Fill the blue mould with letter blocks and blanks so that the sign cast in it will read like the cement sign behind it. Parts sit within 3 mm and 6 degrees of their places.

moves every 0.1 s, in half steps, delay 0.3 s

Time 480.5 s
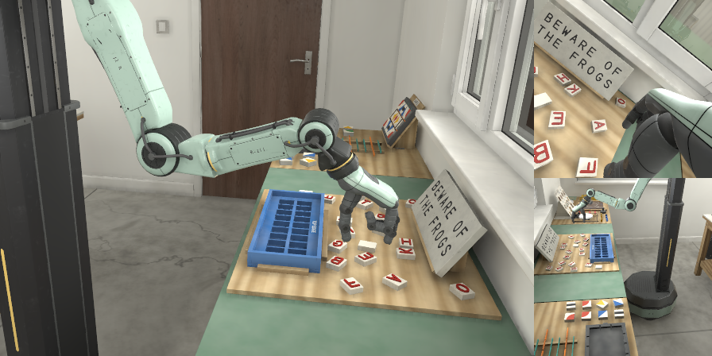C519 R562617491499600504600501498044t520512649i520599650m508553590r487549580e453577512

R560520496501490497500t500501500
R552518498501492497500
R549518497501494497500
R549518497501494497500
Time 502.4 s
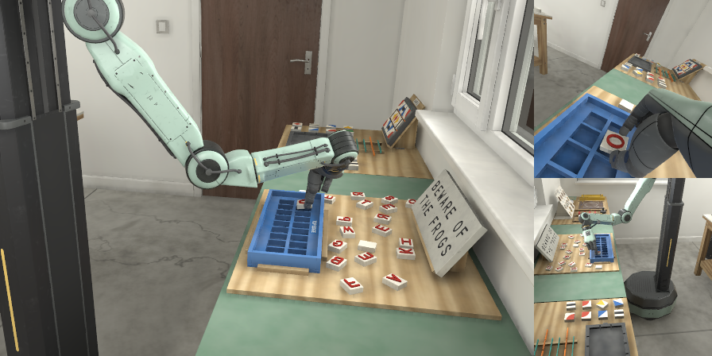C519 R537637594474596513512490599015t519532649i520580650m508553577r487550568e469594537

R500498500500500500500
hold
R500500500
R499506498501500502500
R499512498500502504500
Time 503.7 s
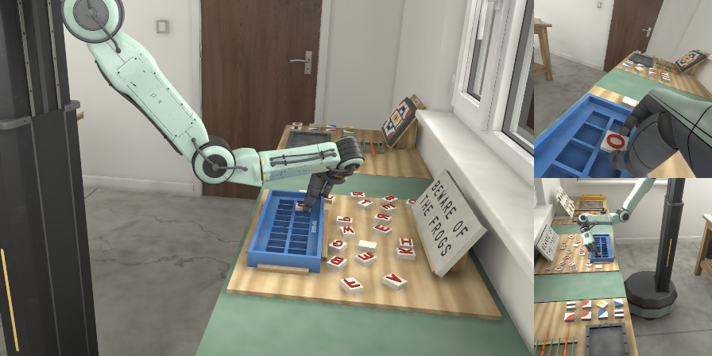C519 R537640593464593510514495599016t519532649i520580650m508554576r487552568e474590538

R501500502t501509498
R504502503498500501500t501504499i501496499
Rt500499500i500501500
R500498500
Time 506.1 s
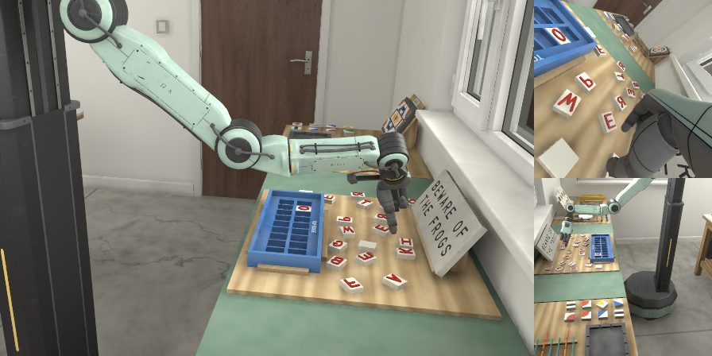C519 R591636553526596498517498598031t519521649i519591650m508552589r487548579e490576524

hold
hold
R502506508
R502512514
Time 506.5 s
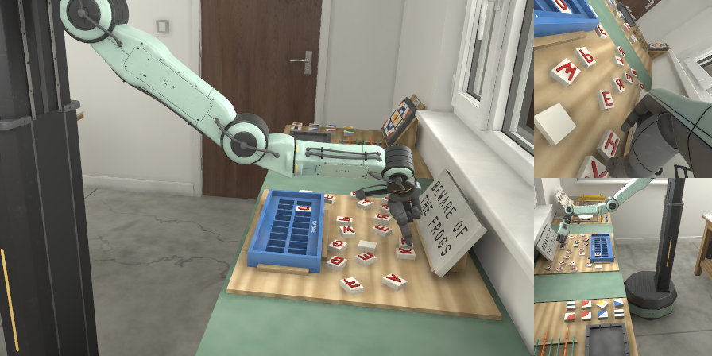C519 R598639548533594496518498598031t519521649i519591650m508552589r487548579e493573522

R501514511
R500514504
R500510500
hold
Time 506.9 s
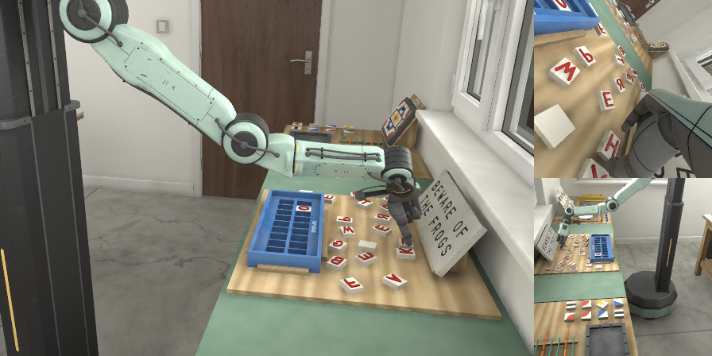C519 R598641549534594496518498598031t519521649i519591650m508552589r487548579e493573523

R500502500
R499502498
R498500490
R496500482
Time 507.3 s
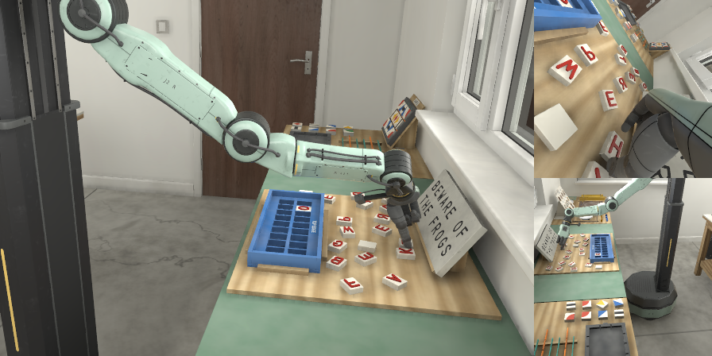C519 R598643550534594496518498598031t519521649i519591650m508552589r487548580e494572523

R498500486
hold
R502504504
R502508508t501500500
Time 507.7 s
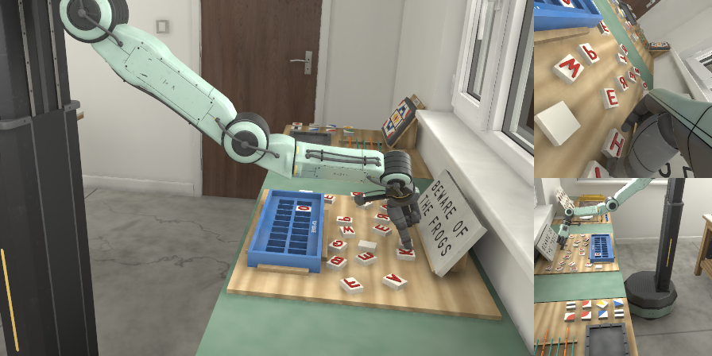C519 R598643548534594496518498598031t519521649i519591650m508552589r487548579e493573522

R501506506
R501504502
hold
hold
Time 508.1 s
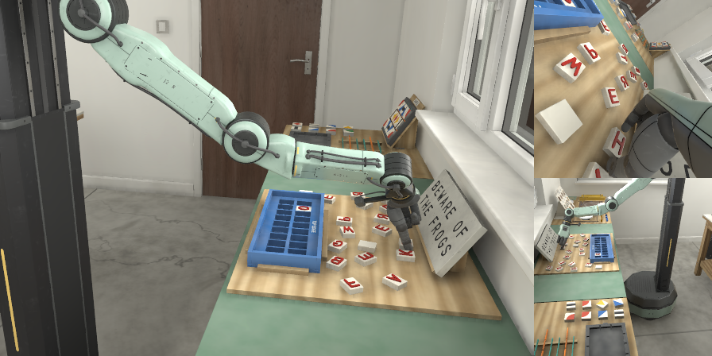C519 R598644548534594496518498598031t519521649i519591650m508552589r487548580e494572522

hold
R498500501t499504500i500496500
Rt499505500i500494500
Rt500505500
Rt500504500i500494500
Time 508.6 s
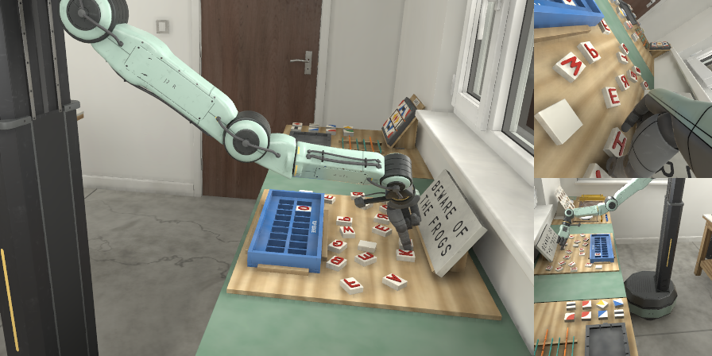C519 R598645548534594496518498598031t520521649i519591650m508552589r487548579e494572522

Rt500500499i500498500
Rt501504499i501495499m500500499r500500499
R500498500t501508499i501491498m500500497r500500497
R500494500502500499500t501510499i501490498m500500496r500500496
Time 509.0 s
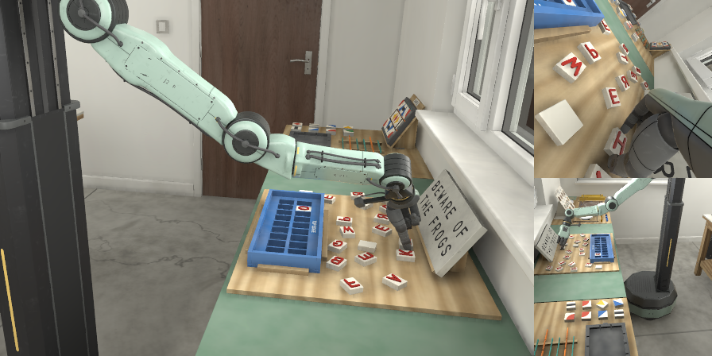C519 R598645548534594496518498598024t519526649i519587650m508552589r487548579e494572522

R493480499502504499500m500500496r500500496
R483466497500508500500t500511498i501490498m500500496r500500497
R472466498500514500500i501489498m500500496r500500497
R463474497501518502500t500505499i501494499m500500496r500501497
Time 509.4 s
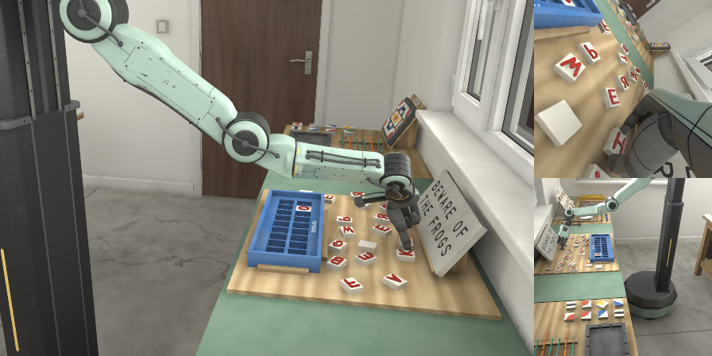C519 R598644548534594496518498598023t520526649i520585650m508552586r487548577e493573522

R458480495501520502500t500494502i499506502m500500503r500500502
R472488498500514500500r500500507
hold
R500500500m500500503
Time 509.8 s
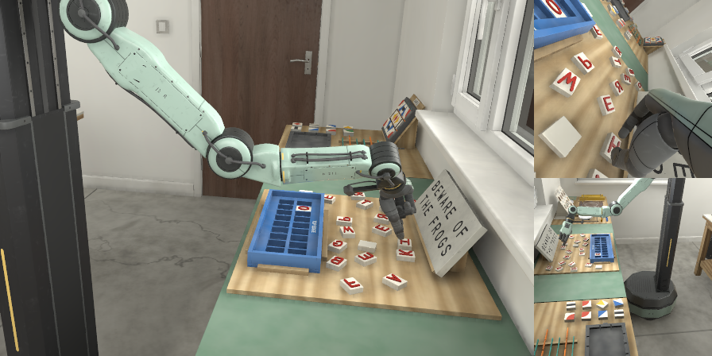C519 R592637548533594493528497596007t520537647i521574648m508552581r487549572e484584523

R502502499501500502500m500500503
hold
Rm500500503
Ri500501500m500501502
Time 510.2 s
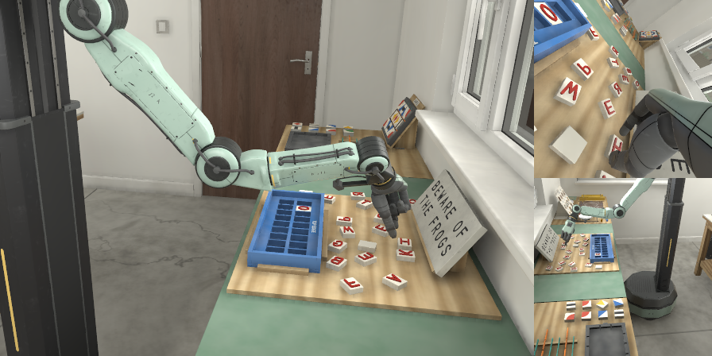C519 R588636547533594491533497594017t520531649i520582650m508552585r487549579e478588523

R512496501500494500500t500496500i500504500m500501502
R523496502499488498500t500493500i499507500
R530508503497486499500t500491500i499509500
R533524504498486501500
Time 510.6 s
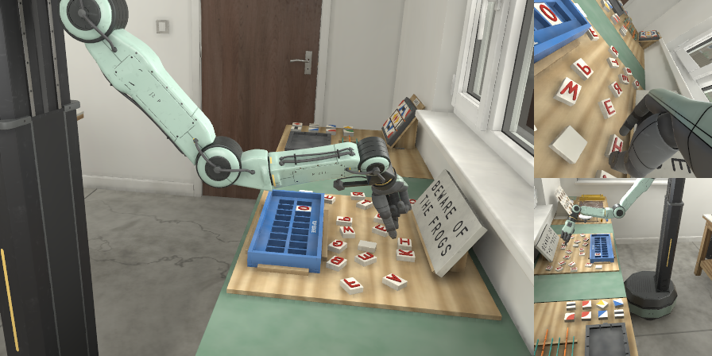C519 R588636547532594491534497594018t520530649i520582650m508552589r487549579e479588523

R529524504500488500500
R515512499499494498500
hold
hold
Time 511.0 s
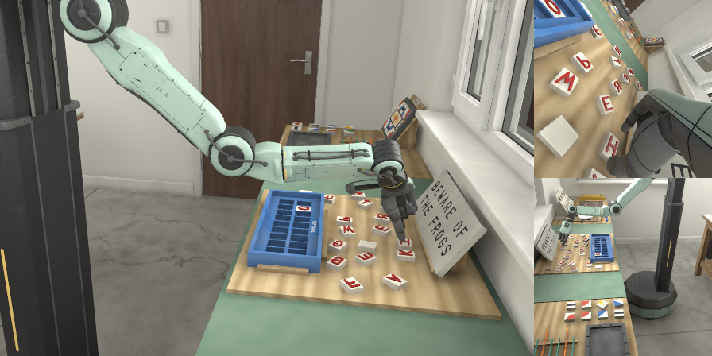C519 R595638548533594494524498597031t520522649i519591650m508553590r487549579e488579523

R498500501
hold
hold
hold
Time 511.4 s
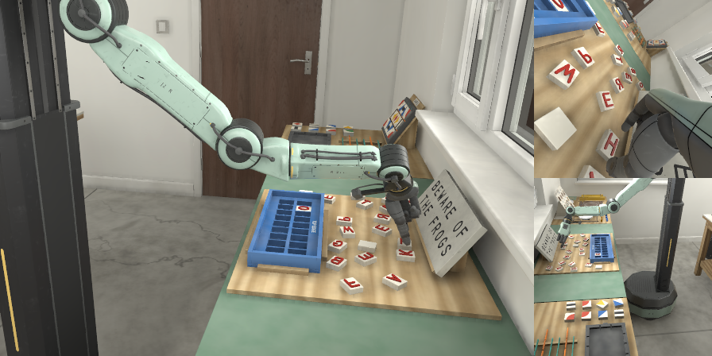C519 R597639548534594494521498598033t520521649i519592650m508553590r487549579e490577523

R500500500
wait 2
R501508502
R499516503
R499520503500498500500
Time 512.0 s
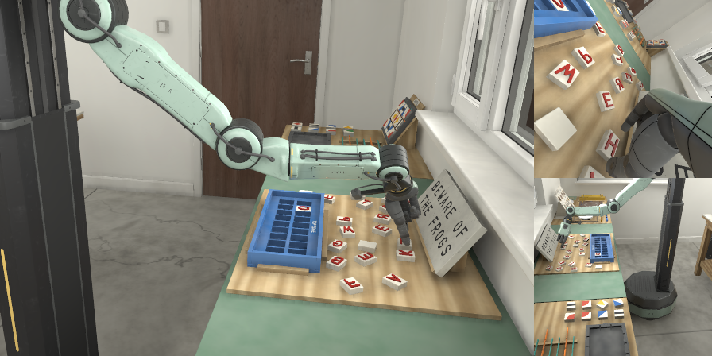C519 R597640548534594494521498598033t520521649i519592650m508553590r487549579e490577523

R500520500
R502514499
R500506500
R500502500
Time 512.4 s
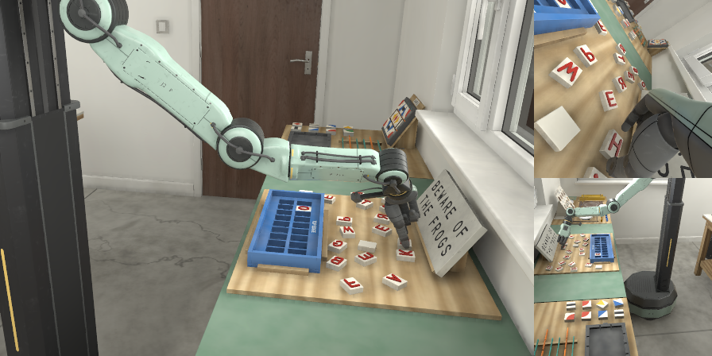C519 R597643549534594494521498598033t520521649i519592650m508553590r487549579e491576523

hold
hold
hold
hold
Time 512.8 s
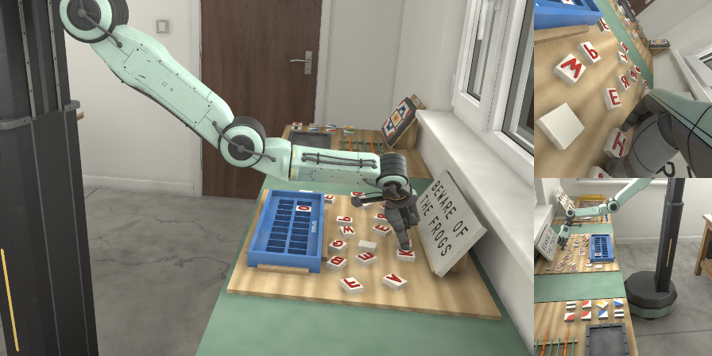C519 R597645548534594495520498598033t520521649i519592650m508553590r487549579e491575523

hold
R500498500
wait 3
R497498499t500506500i500495500
Rt500508500i500494500
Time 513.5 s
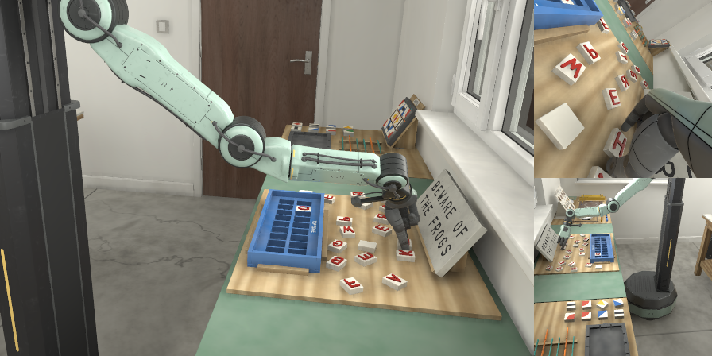C519 R597645548534594495520498598033t520521649i519592650m508553590r487549579e491575523

R499500498i500494500
R502500499t500505500i501493500
Rt500502499i501495499
Rt500506498i501492498m500500497r500500498
R500498500t501511498i501490498m500499496r500500496
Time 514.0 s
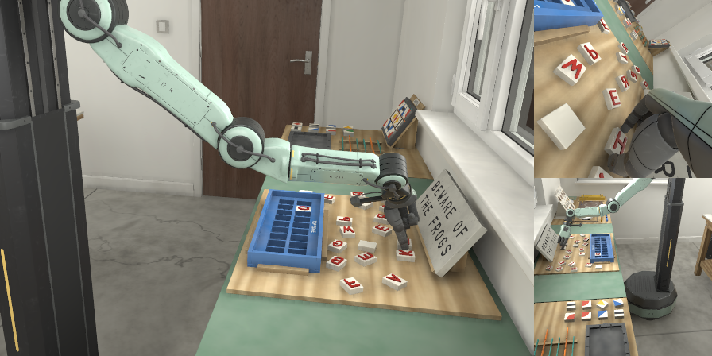C519 R596645548534594495521498598024t520527649i519588650m508553590r487549579e491576523

R499492498502502499500t501511498
R490478498502506499500t501511498m500500496r500500497
R479464499500510500500i501490498m500500496r500500497
R468466498501514502500m500500496r500500497
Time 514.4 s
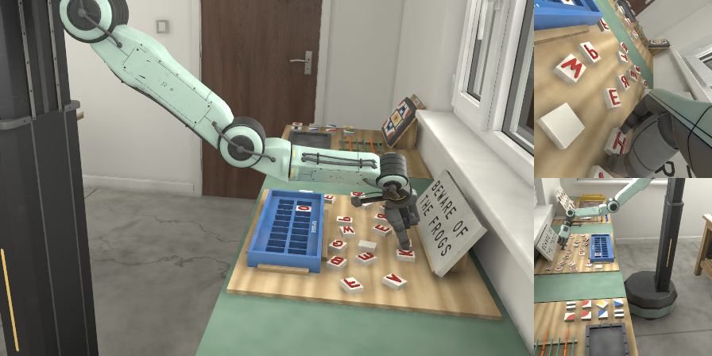C519 R597644548534594495521498598023t520527649i520585650m508552587r487549577e491575523

R461474496501520502500m500500496r500501497
R457480494501522502500m500500496r500501497
R457480494501522502500
R454480495503524501500m500501497r500501497
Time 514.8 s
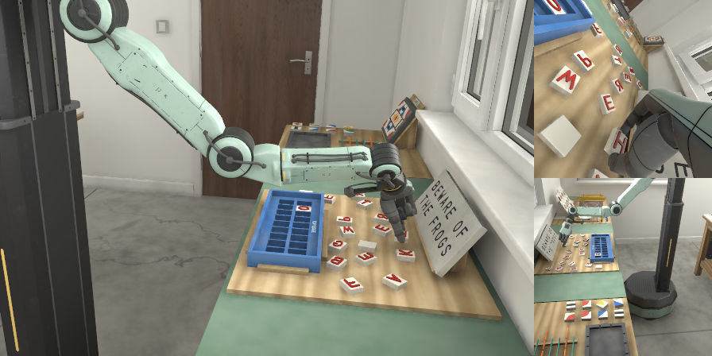C519 R593638548533594493528497596022t520528649i520586650m508552582r487549573e484583523

R442484494503530501500
R434486491503534501500
R427488490503536501500m500501499r500501499
R418494490504542503500
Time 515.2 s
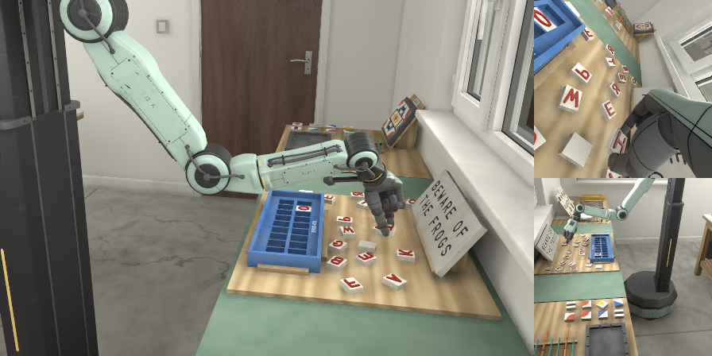C519 R583633546531594489544496590022t520528649i520586650m508552578r487550570e471594524

R406500489504550503500
R395500488503554501500
R388502487503558501500
R384502484503560501500
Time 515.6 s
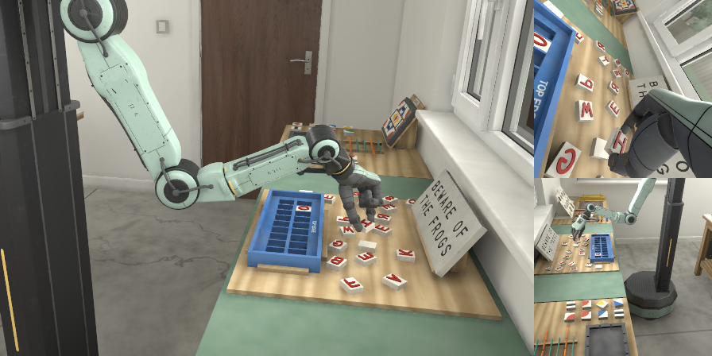C519 R566631544526595483568494573023t520528649i520586650m508554576r487551568e452604526

R386504483504560500500
R387512485504558500500
R389524484503558501500
R410528487500548500500
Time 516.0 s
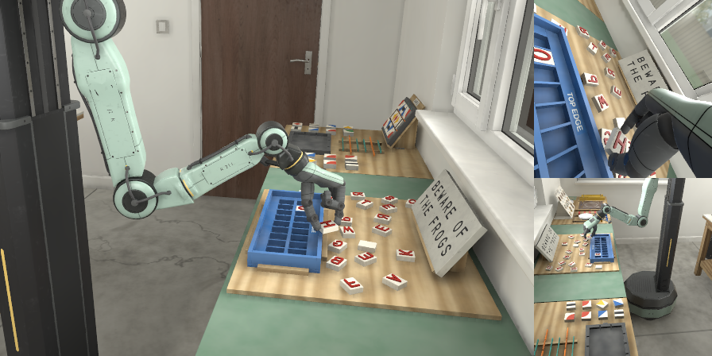C519 R541630541517596477593492537023t520528649i520586650m508554576r487551568e427611527

R438528491500532500500
R467522496501518502500
hold
R500504500
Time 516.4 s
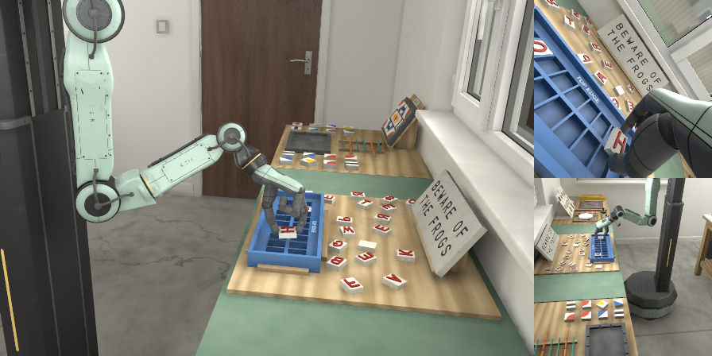C519 R517634537509596475599490496023t520528649i520586650m508554576r487551568e406611522

R500502500498500501500
R500500500498500501500
hold
R500506500500498500500
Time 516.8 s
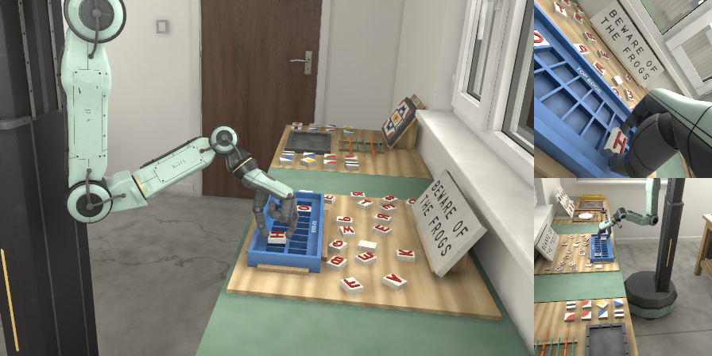C519 R513637537506596474599490488023t520528649i520586650m508554576r487551568e403611521

R498514501501496497500
R496512500
R493506494
R496504497494500505500
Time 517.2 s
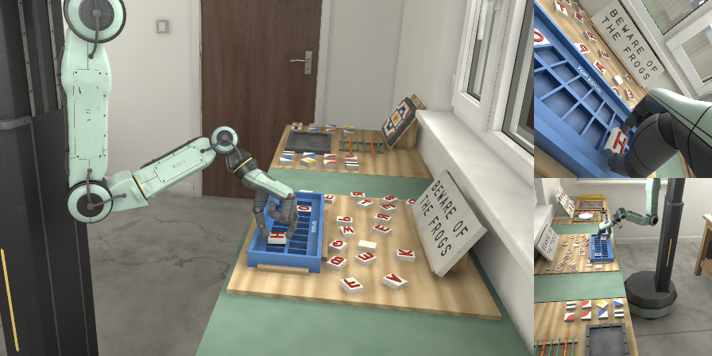C519 R513637537506596474599490488023t520528649i520586650m508554576r487551568e403611521

R504506503486500513500
R504506505486500513500
hold
R500502500
